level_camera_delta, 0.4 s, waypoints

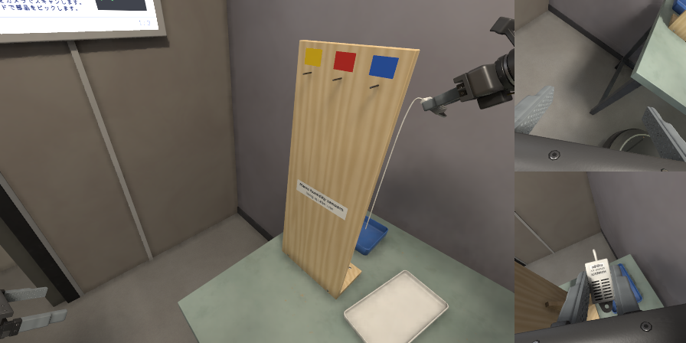R 389 160 523, -34 63 70, 90 1 43, 26. L -456 527 285, 51 65 56, 83 -20 -53, 110. Camera 674, 0 54 84, 100 0 0

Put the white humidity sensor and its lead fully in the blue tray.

R500517500500500500474 L501517500
